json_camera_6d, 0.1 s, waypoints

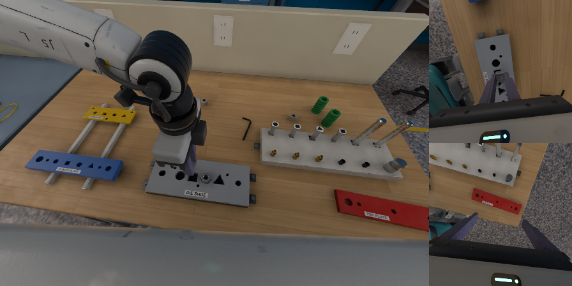R 468 86 241, 0 56 83, 100 3 -2, 128. L -60 55 409, 0 55 84, 16 -82 54, 23. Camera 449, 0 -56 -83
{"right": {"position": [0.468, 0.086, 0.241], "rotation": [0.036, -0.830, 0.557, 0.999, 0.030, -0.020], "gripper": 0.128}, "left": {"position": [-0.060, 0.055, 0.409], "rotation": [-0.987, -0.134, 0.091, 0.162, -0.825, 0.541], "gripper": 0.023}}

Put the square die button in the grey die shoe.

{"right": {"position": [0.468, 0.086, 0.241], "rotation": [0.038, -0.830, 0.556, 0.999, 0.031, -0.021], "gripper": 0.128}, "left": {"position": [-0.057, 0.072, 0.418], "rotation": [-0.987, -0.130, 0.092, 0.159, -0.820, 0.550], "gripper": 0.000}}
